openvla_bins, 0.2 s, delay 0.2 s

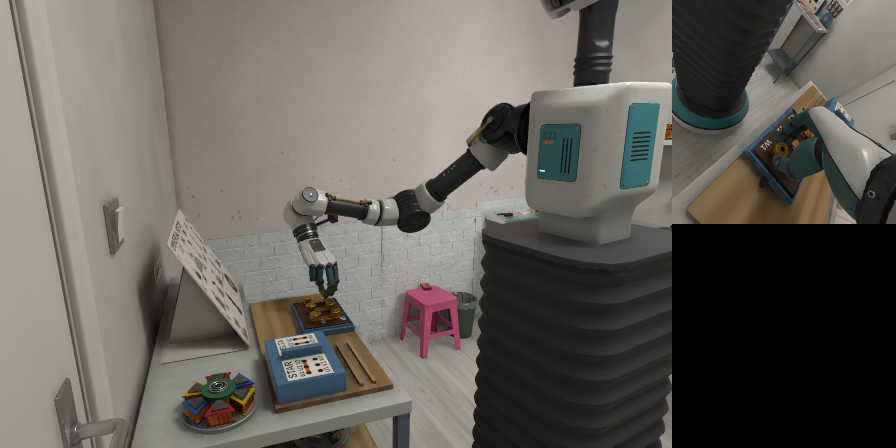R -28 173 1116, 2 97 22, 56 17 -81, 18, tips 15 30 124, 23 63 125, 6 64 126, -10 43 56, -22 42 51. Base. Camera 493, -3 -97 -23

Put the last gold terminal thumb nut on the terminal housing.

128 132 129 128 128 128 8 128 128 128 128 128 128 128 128 128 128 128 128 128 128 128 128 128 128
